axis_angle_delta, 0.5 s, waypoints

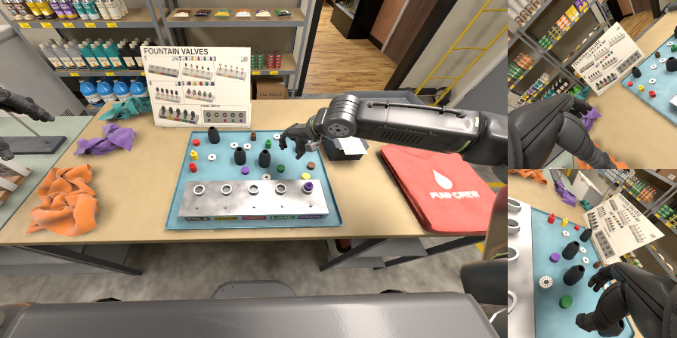R 505 -127 114, -1 0 -100, 78 63 -1, 44, tips 12 11 104, 20 68 105, 6 68 105, -9 33 54, -19 33 47. L 383 402 307, 0 0 -100, -100 0 0, 81, tips 13 10 103, 18 -89 104, 3 -89 105, -11 -90 102, -24 -88 86. Base. Head -1 53. Camera 127 -1 529, 60 -2 -80, -2 -100 0

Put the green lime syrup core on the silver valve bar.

right position: 12.1 5.4 -1.3; rotation: -0.05 -0.16 -0.99 4.5; gripper: 4.4; thumb: 0.0 0.1 0.0; index: 0.0 0.0 0.0; middle: 0.0 0.0 0.0; ring: 0.0 0.0 0.1; little: 0.1 0.0 0.1
left position: 0.0 0.1 0.0; rotation: -0.99 -0.09 -0.14 0.1
base: 0.0 0.0 0.0
